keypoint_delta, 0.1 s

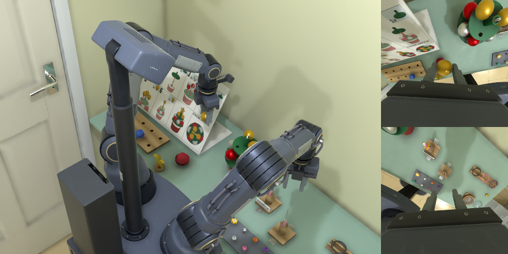R 335 1216 985, 0 100 0, 97 0 -22, 40. L 76 1256 1336, 0 100 0, 37 0 -93, 38. Base. Camera 1497, 1 70 71, 100 -2 0

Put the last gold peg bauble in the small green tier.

R500500500 L547493471487500535515501465 B500500500
